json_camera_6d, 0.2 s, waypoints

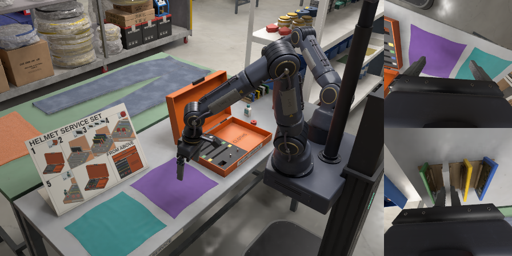R 388 -256 2080, -18 72 67, -71 38 -60, 12. L -13 139 1247, -9 81 58, -47 48 -74, 110. Base. Camera 976, 0 -84 -54
{"right": {"position": [0.388, -0.256, 2.080], "rotation": [0.686, 0.579, -0.441, -0.706, 0.383, -0.596], "gripper": 0.012}, "left": {"position": [-0.013, 0.139, 1.247], "rotation": [0.878, 0.339, -0.338, -0.471, 0.476, -0.743], "gripper": 0.110}, "base": [0.000, 0.000, 0.000]}

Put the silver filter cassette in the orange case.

{"right": {"position": [0.388, -0.279, 2.065], "rotation": [0.679, 0.584, -0.444, -0.712, 0.379, -0.591], "gripper": 0.000}, "left": {"position": [-0.013, 0.139, 1.247], "rotation": [0.878, 0.339, -0.338, -0.471, 0.477, -0.742], "gripper": 0.110}, "base": [0.000, 0.001, 0.000]}
